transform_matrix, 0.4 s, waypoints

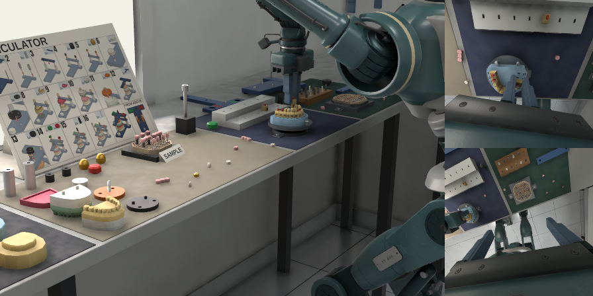R 325 -136 291, 0 0 -100, 0 -100 0, 110. L 355 120 79, -1 0 -100, -5 -100 0, 13. Base. Camera -822 1534 553, 67 -67 -31, -70 -71 0
right matrix: 1.000 -0.002 0.000 0.325 -0.002 -1.000 0.001 -0.136 0.000 -0.001 -1.000 0.291; gripper: 0.110
left matrix: 0.999 -0.052 -0.010 0.355 -0.052 -0.999 -0.004 0.120 -0.010 0.005 -1.000 0.079; gripper: 0.013
base: 0.000 0.000 0.000

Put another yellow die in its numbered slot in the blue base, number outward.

right matrix: 1.000 -0.002 0.000 0.325 -0.002 -1.000 0.000 -0.136 0.000 0.000 -1.000 0.291
left matrix: 0.999 -0.054 -0.009 0.354 -0.054 -0.999 -0.006 0.121 -0.009 0.007 -1.000 0.073; gripper: 0.008
